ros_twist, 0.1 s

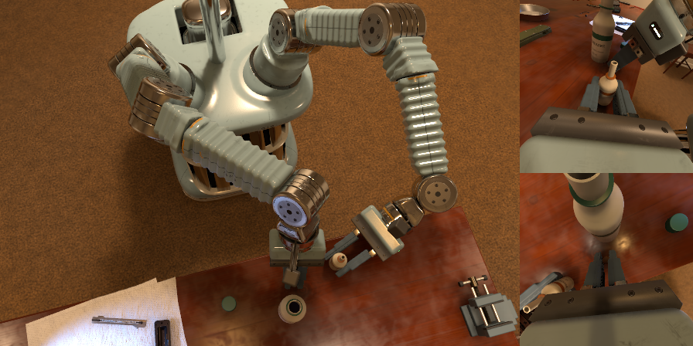R 667 20 781, 45 -11 -89, -24 -97 0, 13. L 658 107 789, 32 -88 -35, -94 -34 0, 28. Camera 748 -67 1663, -33 8 -94, 24 97 0

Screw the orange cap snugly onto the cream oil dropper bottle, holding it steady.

right_twist: {linear: {x: -0.007, y: 0.001, z: 0.025}, angular: {x: 0.00, y: 0.00, z: 0.00}}
right_gripper: {position: 0.008}
left_twist: {linear: {x: -0.002, y: 0.000, z: -0.004}, angular: {x: 0.00, y: 0.00, z: 0.00}}
left_gripper: {position: 0.022}
